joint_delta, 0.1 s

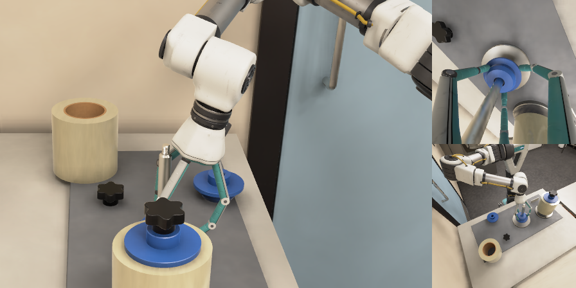R joints 123 55 -122 120 -95 69 129, 491 -202 890, 25 -3 -97, -40 91 -13, 76, tips 0 -43 199, 38 23 199, -39 24 199. Torso joints 289. Base. Camera 604 780 1524, -16 -89 -43, -99 15 7

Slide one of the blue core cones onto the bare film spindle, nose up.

R494497493500489490508485t500514498i480489496m521487496 B500500500
